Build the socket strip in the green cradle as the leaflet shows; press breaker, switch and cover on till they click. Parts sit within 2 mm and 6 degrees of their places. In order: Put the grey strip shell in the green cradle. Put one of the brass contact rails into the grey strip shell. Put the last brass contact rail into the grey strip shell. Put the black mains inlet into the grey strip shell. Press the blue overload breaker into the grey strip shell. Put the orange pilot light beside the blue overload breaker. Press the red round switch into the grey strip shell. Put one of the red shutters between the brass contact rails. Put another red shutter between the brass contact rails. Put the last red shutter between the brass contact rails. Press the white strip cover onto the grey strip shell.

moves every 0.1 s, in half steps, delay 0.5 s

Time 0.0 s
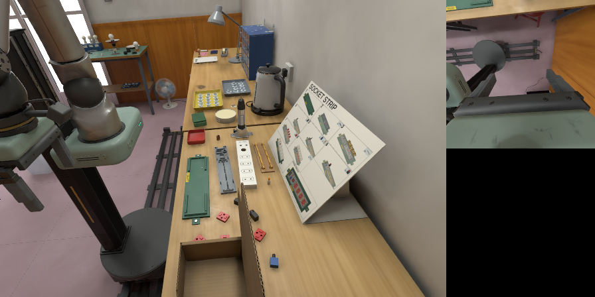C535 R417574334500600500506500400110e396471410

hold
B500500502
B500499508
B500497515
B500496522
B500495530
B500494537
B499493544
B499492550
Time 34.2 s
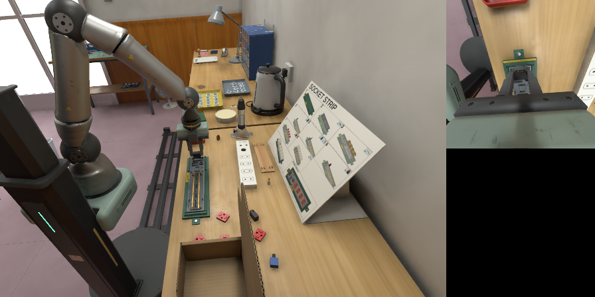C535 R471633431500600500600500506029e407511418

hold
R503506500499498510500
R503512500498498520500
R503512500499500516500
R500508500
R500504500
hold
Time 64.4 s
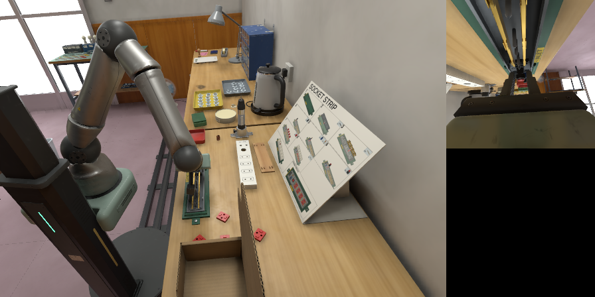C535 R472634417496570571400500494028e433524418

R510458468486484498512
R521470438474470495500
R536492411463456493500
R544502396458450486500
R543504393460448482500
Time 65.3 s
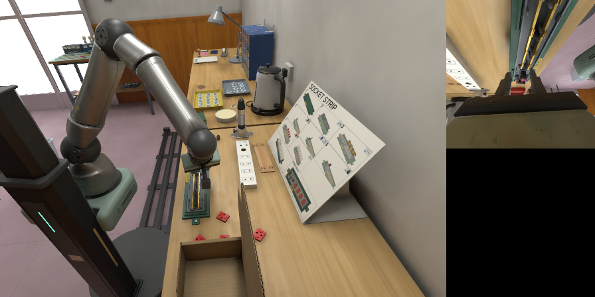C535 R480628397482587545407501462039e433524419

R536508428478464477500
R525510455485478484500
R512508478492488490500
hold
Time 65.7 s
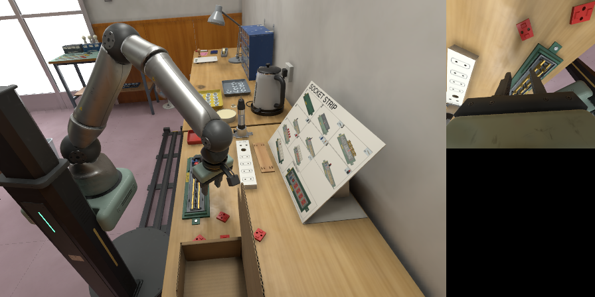C535 R490628374488598513429501429039e437527417

hold
hold
hold
hold
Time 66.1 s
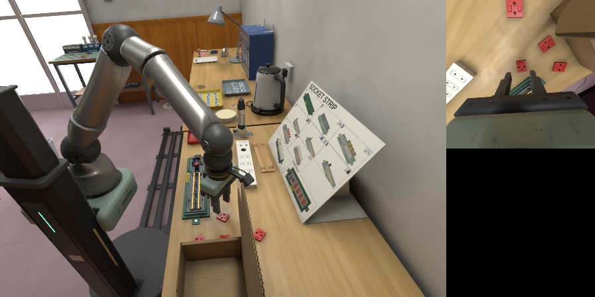C535 R496630363500600500444500417039e437526415

hold
R501520499
R501538499500498500500
R500544500
R500540500500498500500
R500530500
R500518500e511510502
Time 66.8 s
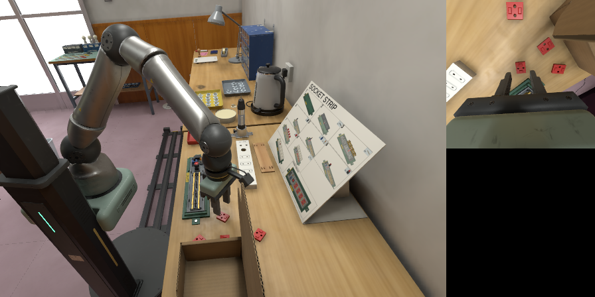C535 R496630363500600500445500417039e437526415

Re507506504
hold
R500500500
R500500500500500500482
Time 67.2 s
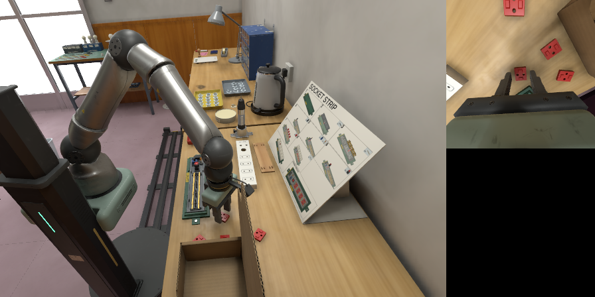C535 R496640362500600500446500416039e442530414

hold
R500500500
hold
R500500500500500500494
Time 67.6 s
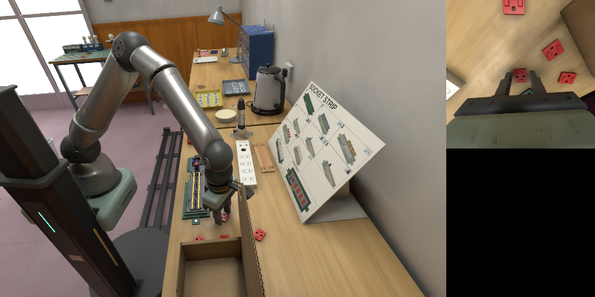C535 R496641362500600500446500416039e443531414

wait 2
R499480501
R493458505500494500500
R475446512500478500500
R457446520501464501500
R445462528501454501500
R439484531500448500500
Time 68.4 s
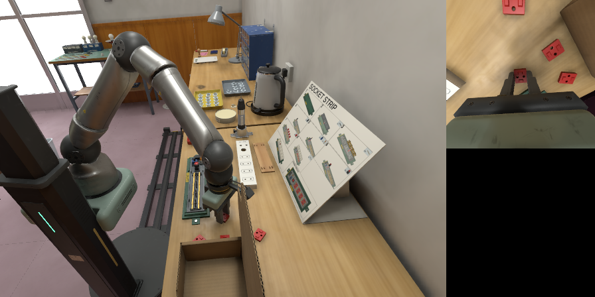C535 R496641362500600500446500416025e442530415

R439500531500448500500
R445506528500452500500
R461512522499466501500
R478514512499482501500
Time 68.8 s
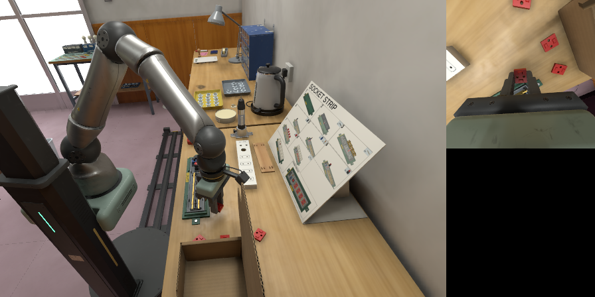C535 R489629366500600500464500407025e429521415

R492510503
R497502500501498501500
hold
hold
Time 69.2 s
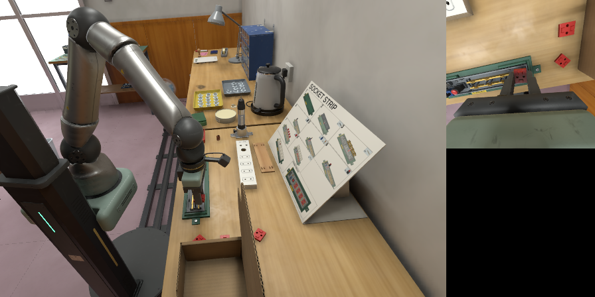C535 R477629372501600500501500400025e417515413

hold
hold
hold
R501508499
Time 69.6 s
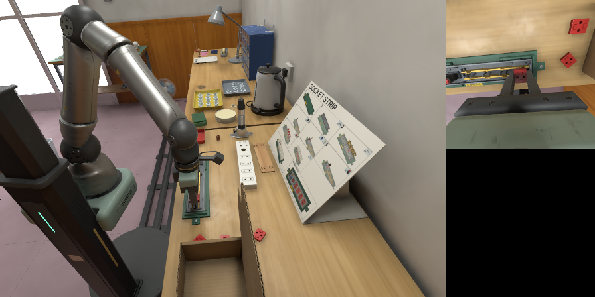C535 R475631373500600500506500400025e417515413

R501514499500500497500
R500514500
R500510500
R500510500
R500508500
hold
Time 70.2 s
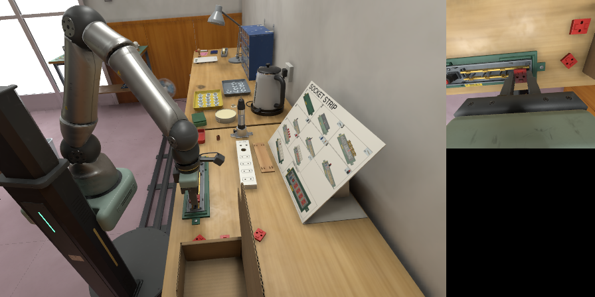C535 R475633373500600500506500400025e418515413

hold
R500502500500502500510
R500502500500502500506
R500502500500500500500
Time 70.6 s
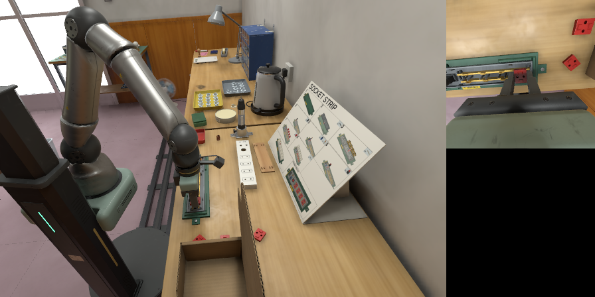C535 R475635373501600500506500400025e420516413

hold
hold
hold
R500476494500496500500
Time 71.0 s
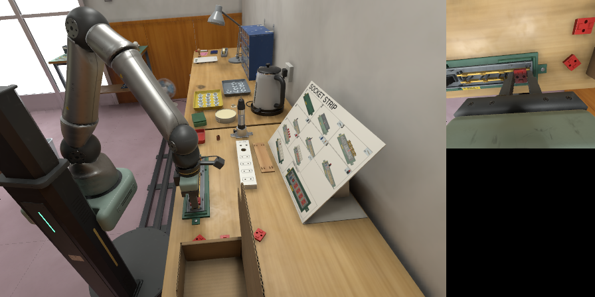C535 R475635373501600500505500400031e420516413

R501456484500488500508
R505458459500470500500
R513472433500452500500
R512486419500442500500
R511498417499440501500
R513506420499442501500
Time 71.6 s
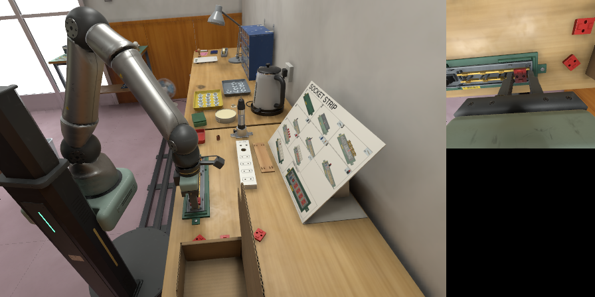C535 R475631372501600500508500400036e417515412

R512512427500448500500
R506518449499464499500
R503520473499480499500
R502512491
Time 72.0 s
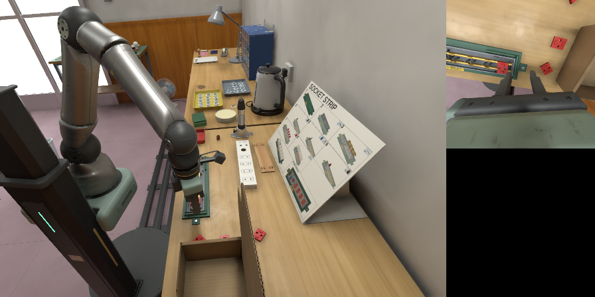C535 R477626357501600500544500410039e421517405

R500504497500498500500
hold
hold
hold
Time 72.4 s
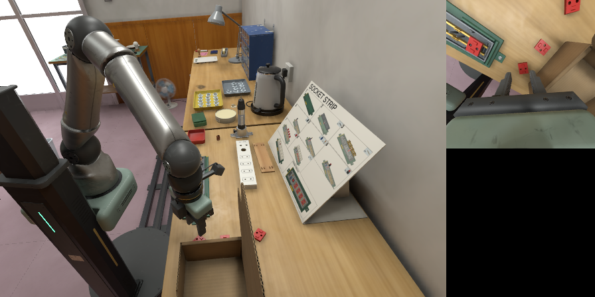C535 R479629344500600500571500430039e427520397

hold
hold
R500518500
R500536500500498500500
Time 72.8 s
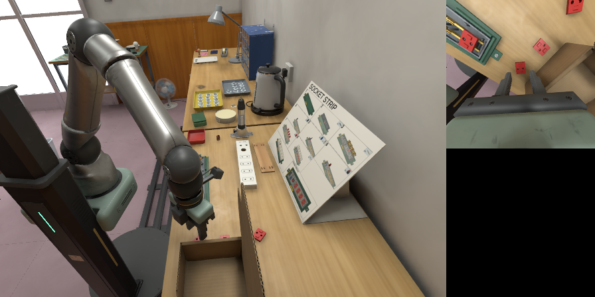C535 R479630343500600500573500431039e427521397

R500542500
R500538500
R500530500
R500518500
R500508500
hold
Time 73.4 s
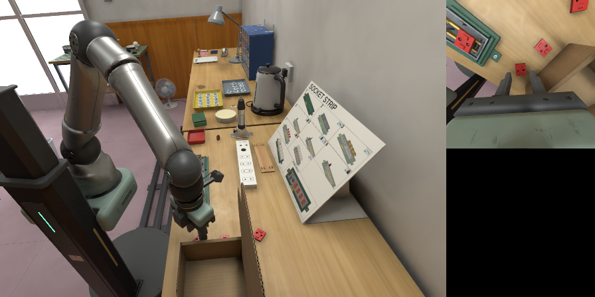C535 R479635343500600500573500432039e430523396

hold
R500500500500500500482
hold
hold
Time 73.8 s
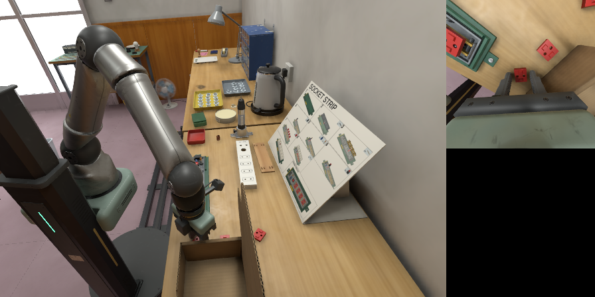C535 R479641343500600500573500432039e433524395

hold
hold
R500500500500500500494
hold
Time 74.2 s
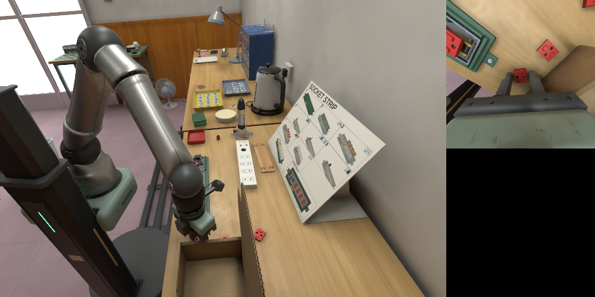C535 R479641343500600500573500432025e433524395

hold
R500478503500502500500
R499456510500506500500
R496446534500518500500
R493448558500530500500
R489462577500542500500
R487484588501548501500
R489498593501550501500
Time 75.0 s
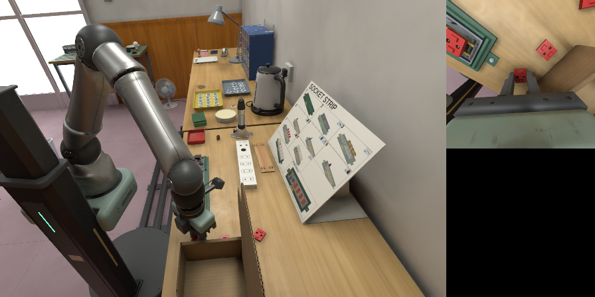C535 R479636344501600500572500430025e430522396

R490500591501550501500
R490504588500548500500
R489508580500542500500
R493512556501530501500
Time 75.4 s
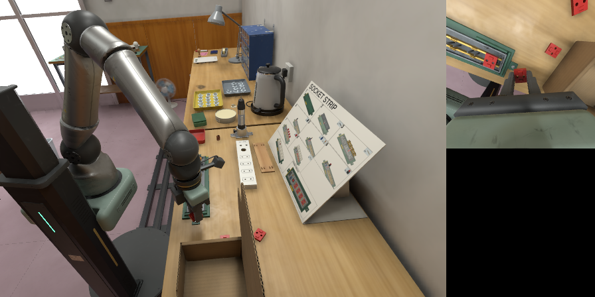C535 R477628360501600500548499412025e420516406

R497514530501518501500
R499510513
hold
hold
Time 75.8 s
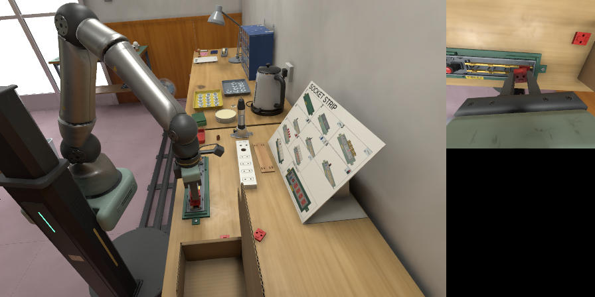C535 R475629378501600499517499402025e414514413

hold
hold
hold
hold
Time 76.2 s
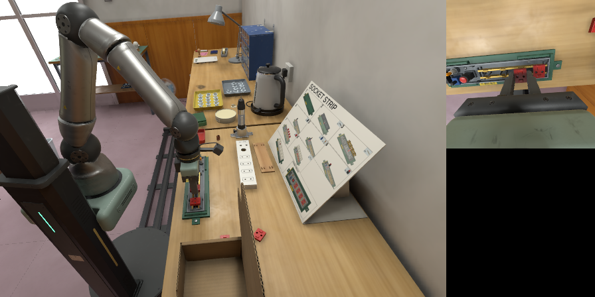C535 R474631384500600500506500400025e413513416

R500506500
R500512500
R500514500
R500512500
R501510499
R501506499
R500502500
hold
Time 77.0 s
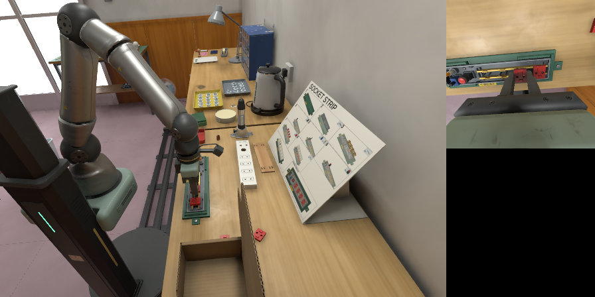C535 R474633384500600500506500400025e415514416

hold
R500502500500500500510
R500502500500500500506
R500500500
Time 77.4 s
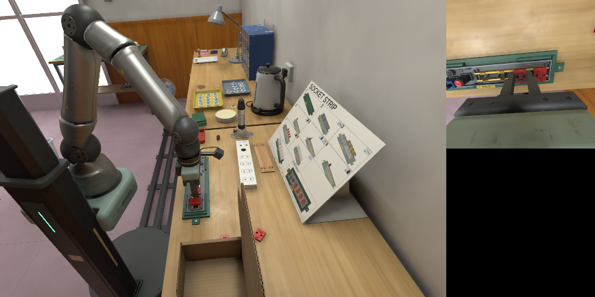C535 R474635383500600500506500400025e416514416

hold
hold
hold
R506474497499498501500
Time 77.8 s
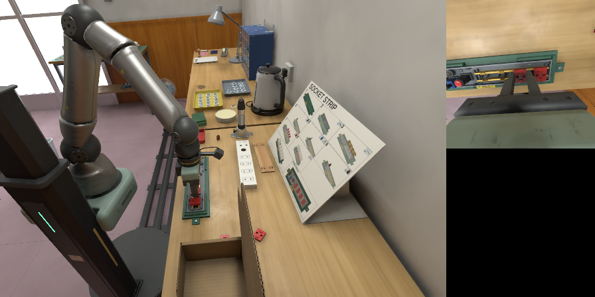C535 R474635384500600500506500400034e416514416

R517452494499494504508
R546458485498480514500
R577476473497468524500
R590490463494462530500
R589496456491460530500
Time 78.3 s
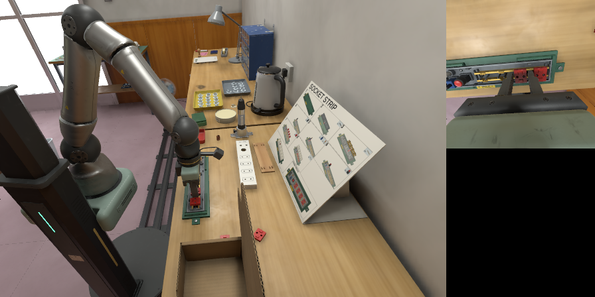C535 R474634383500600500506500400031e415514416

R588498448488458527500
R583498435487458526500e593580493
R573500423484458526500
R567502415481460523500
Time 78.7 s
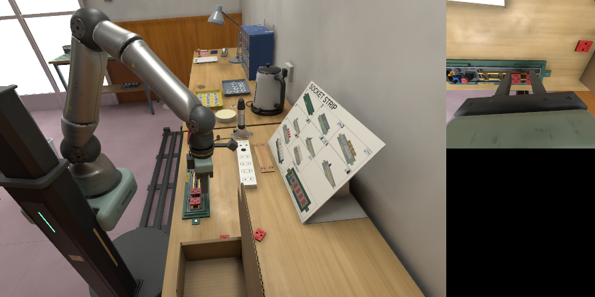C535 R487626379487599497524500403039e430522417

R561504412481462521500
R554510417481464518500
R540516439486474512500
R521520465492486506500
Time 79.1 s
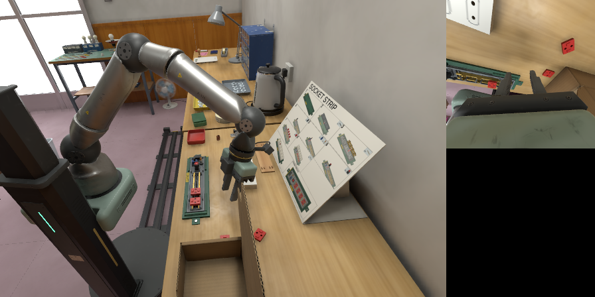C535 R506625366469593481554500416039e451539415

R508514485496492502500
hold
hold
hold
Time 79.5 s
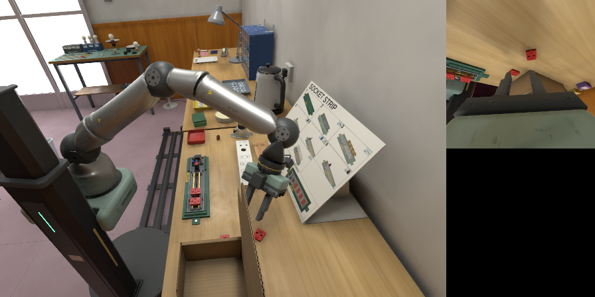C535 R518626348463584459575500433039e462554409

hold
hold
hold
R501518499
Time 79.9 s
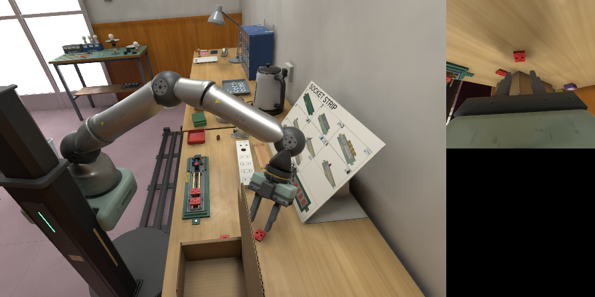C535 R520628345464582456578500437039e463556409

R501536499499502501500
R500544500
R500540500
R500530500
R500520500
hold
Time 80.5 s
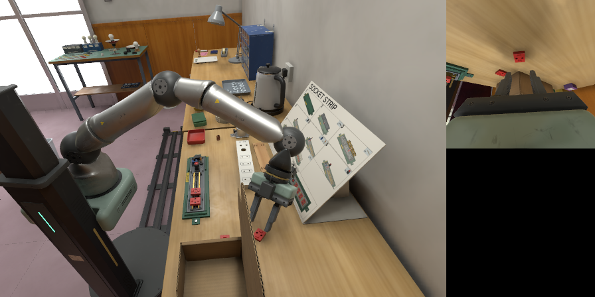C535 R520631345464582456578500437039e464558409

R500502500
R500500500500500500482
hold
hold
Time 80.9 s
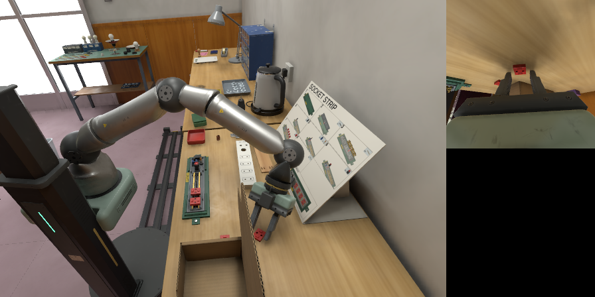C535 R520639345463582455577500437039e466561409

hold
hold
R500500500500500500495
hold
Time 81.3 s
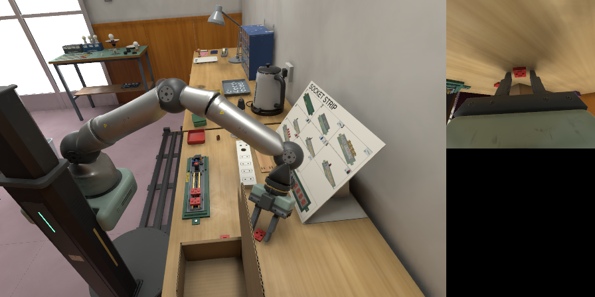C535 R520639345463582455577500437025e466561409

hold
R497476503
R492454509500504500500
R473442527500514500500
R454448547500524500500
R439464564500530500500
R430486571500534500500
R427496574500536500500
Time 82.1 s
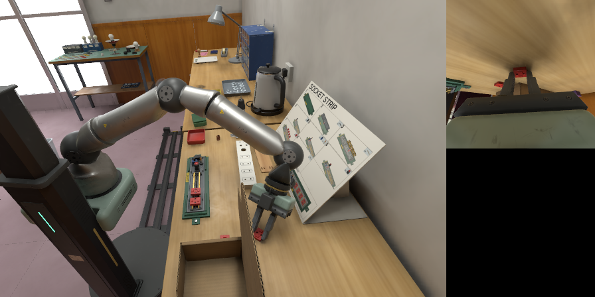C535 R520636345463582456577500436025e464558410

R427498574501536501500e469466540
R427500574501536501500
R428502575500538500500
R428500575501538501500
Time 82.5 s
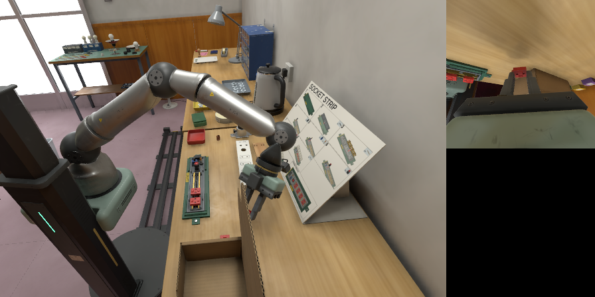C535 R509627357456582463564499423025e457547417

R430502574500536503500
R432504571500534500500
R439508566500532500500
R455512546501524501500
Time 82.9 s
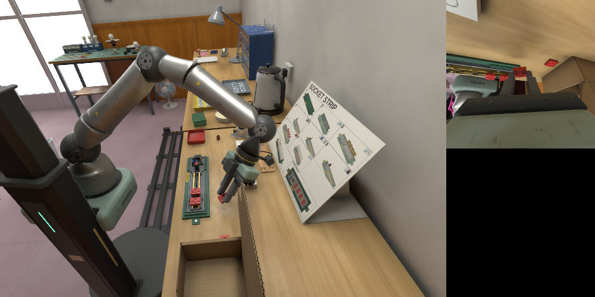C535 R492626373448582476541499409025e449539425

R476516527501514501500
R489510512
hold
hold
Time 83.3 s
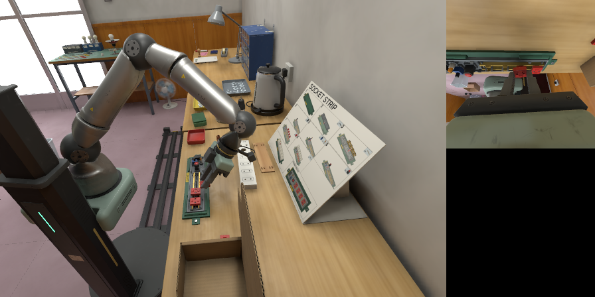C535 R477627389444582491515499401025e440532430

hold
hold
hold
hold
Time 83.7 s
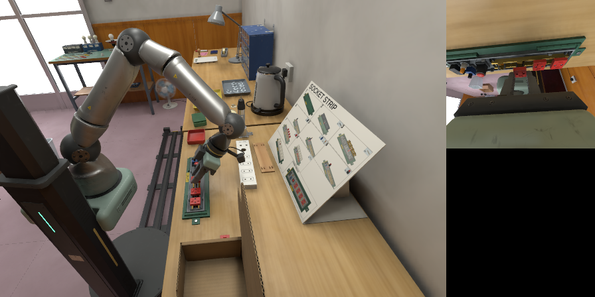C535 R472629394443582497506500400025e439531431

R500506500
R499514499
R499514499
R500510500
R500508500
R500508500
hold
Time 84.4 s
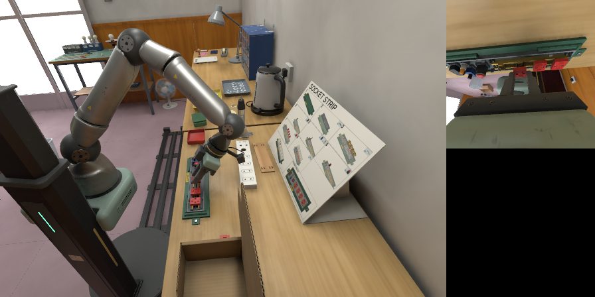C535 R472631394443582496506500400025e440532431

hold
hold
R501502499500500500510
R501502499500500500506
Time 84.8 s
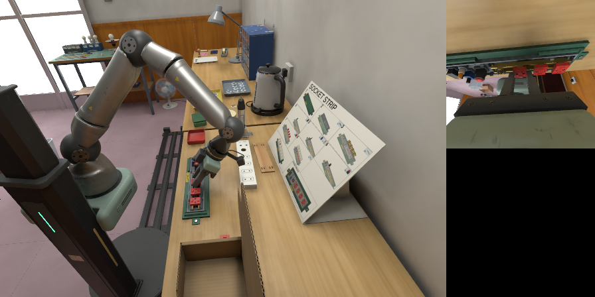C535 R472633394443582497506500400025e441532431

hold
hold
hold
hold
R500472497500498500500
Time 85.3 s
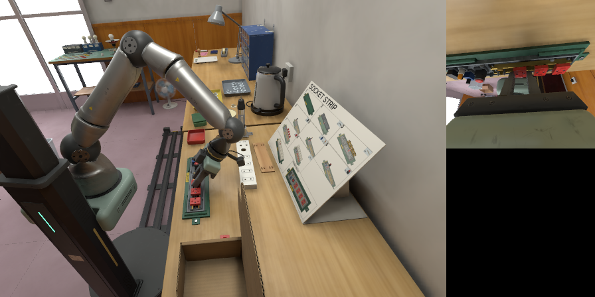C535 R472633394443582497506500400027e441533431

R502448491500492500508
R514456464500470500500
R527480435500448500500
R532492424500438500500
R533496422500434500500
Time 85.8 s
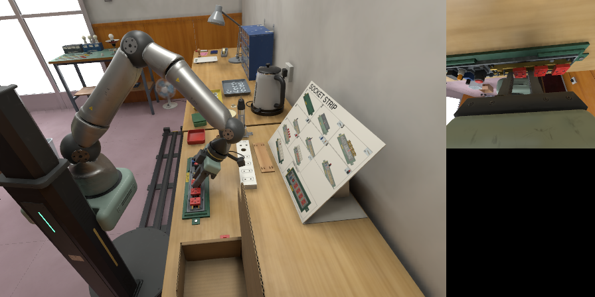C535 R472631394443582496507500400031e440532431

R535500423499434501500
R536500422499434499500
R536500422499434499500
R536500425500432500500
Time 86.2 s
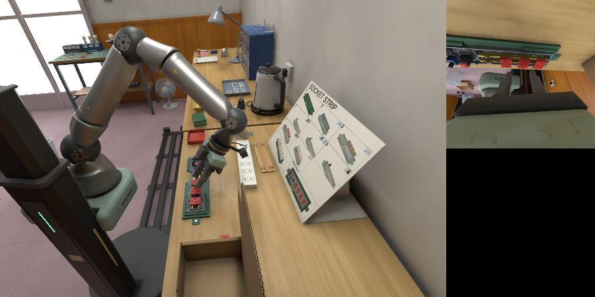C535 R477625381447582478539500408039e438530428

R538502426500432500500
R538502426499434499500
R538506429499436499500
R537508436500440500500
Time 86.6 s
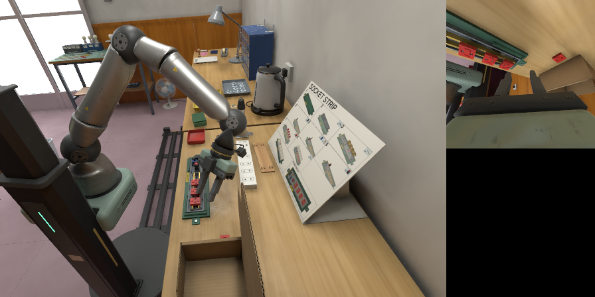C535 R485624364465582455579500439039e437528425

R525516455500456500500
R514522475500474497500
R507516490
hold
